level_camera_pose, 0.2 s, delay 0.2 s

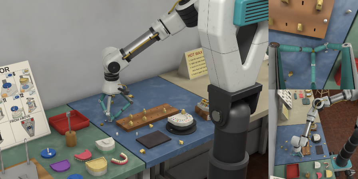R -96 889 1603, 0 100 0, -96 0 -29, 6, tips 0 -9 167, 8 4 167, -9 5 167. Base. Camera 869, 0 42 91, 100 1 0
R476722651500600500404500471006t500500500i500500500m500500500 B500500500

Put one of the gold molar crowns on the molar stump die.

R479716648500600500406500466000t500501499i497498499m503498499
